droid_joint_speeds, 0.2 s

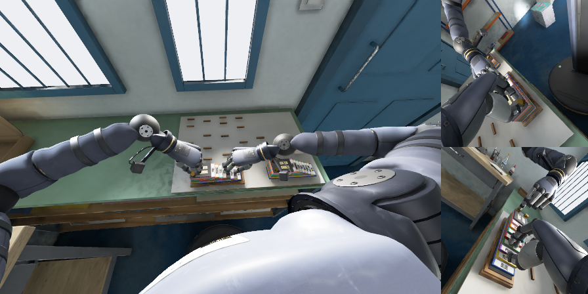R joints 26 80 -64 129 109 -19 -60, 336 -172 62, 12 32 -94, 31 89 34, 15, tips 15 32 124, 24 62 125, 7 62 125, -10 40 66, -21 39 59. L joints 76 27 -89 106 104 -62 -52, 370 -27 112, 0 -1 -100, 55 84 -1, 3, tips 16 -34 123, 17 -60 125, 6 -44 71, -10 -41 61, -21 -39 56. Torso joints 698. Base. Head -23 55. Camera 116 -28 599, 53 -22 -82, -39 -92 0

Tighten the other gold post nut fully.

[0.00, 0.00, 0.01, -0.01, 0.03, 0.00, -0.03, 0.82, 0.000, 0.000, 0.000, 0.000, 0.000, 0.000, 0.000, 0.000, 0.000, 0.000, 0.000, 0.000, 0.000, 0.000, 0.000, 0.00, -0.01, 0.00, -0.02, 0.00, 0.00, -0.01, 0.76, 0.001, 0.007, 0.000, 0.003, 0.004, -0.004, 0.000, 0.005, 0.008, 0.000, 0.000, 0.000, 0.000, 0.000, 0.000, 0.000, 0.000, 0.000, 0.00, 0.00, 0.00]
